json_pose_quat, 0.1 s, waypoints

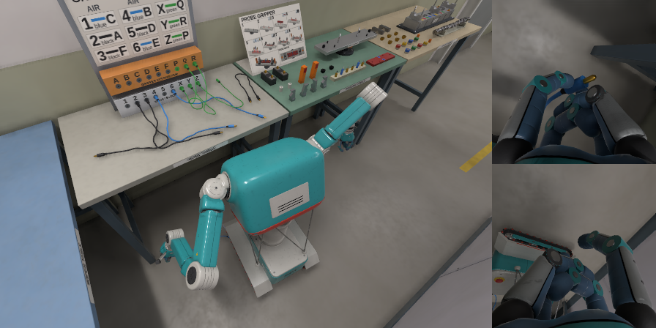R 163 -588 530, -28 -1 -96, -94 18 27, 0, tips 0 18 95, 15 0 123, 0 -16 66, -15 0 123. L 102 581 341, 7 41 -91, 14 90 41, 0, tips 0 -18 95, 9 0 123, 0 16 67, -13 0 125. Base. Camera -424 404 1597, 55 -29 -78, -45 -89 1
{"right": {"position": [0.163, -0.588, 0.530], "rotation": [0.110, 0.633, -0.761, -0.088], "gripper": 0.000, "thumb": [0.000, 0.018, 0.095], "index": [0.015, 0.000, 0.123], "middle": [0.000, -0.016, 0.066], "ring": [-0.015, 0.000, 0.123]}, "left": {"position": [0.102, 0.581, 0.341], "rotation": [0.020, 0.077, 0.974, 0.211], "gripper": 0.000, "thumb": [0.000, -0.018, 0.095], "index": [0.009, 0.000, 0.123], "middle": [0.000, 0.016, 0.067], "ring": [-0.013, 0.000, 0.125]}, "base": [0.000, 0.000, 0.000]}

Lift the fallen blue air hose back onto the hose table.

{"right": {"position": [0.163, -0.588, 0.534], "thumb": [0.000, 0.023, 0.084], "middle": [0.000, -0.016, 0.075]}, "left": {"position": [0.102, 0.581, 0.345], "rotation": [0.019, 0.080, 0.974, 0.209], "thumb": [0.000, -0.024, 0.085], "index": [-0.005, 0.000, 0.114], "middle": [0.000, 0.017, 0.076], "ring": [0.002, 0.000, 0.117]}, "base": [0.000, 0.000, 0.001]}
